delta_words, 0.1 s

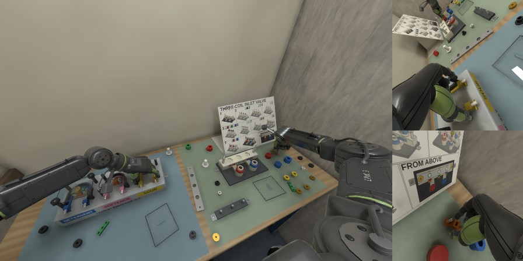R 493 593 563, 0 100 -1, 78 0 62, 12, tips 15 28 124, 15 66 125, 6 44 74, -10 40 66, -21 39 59. L -218 519 326, -5 99 12, -93 0 -37, 56, tips 17 2 125, 16 -95 126, 6 -44 65, -10 -42 57, -22 -41 52. Base. Camera 1455, 0 61 79, 100 0 0

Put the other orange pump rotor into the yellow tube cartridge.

R down 2 near 1 tipaway 0 close 4t500503500i500496500m500500500r500500499l501500499 L left 2 up 38 near 21 tipnear 1 open 1t498499500i500501500m500500507r500502507l501502506 B500500500
